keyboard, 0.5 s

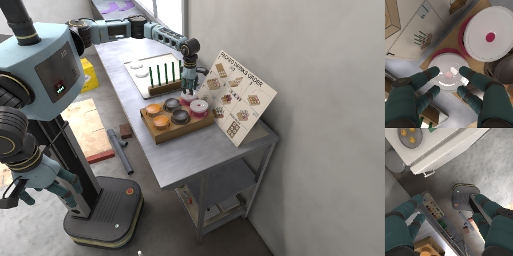R -328 510 284, 0 100 1, -100 0 5, 84, tips 18 -50 132, 19 50 131, -19 50 131, -19 -50 131. L -5 675 962, 0 100 0, -31 0 -95, 31, tips 19 24 131, 19 -23 130, -19 -23 130, -19 23 130. Base. Camera 1698, 1 70 71, 100 -1 0

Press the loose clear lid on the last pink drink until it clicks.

R> a1 L> a1 f20 s1 z3
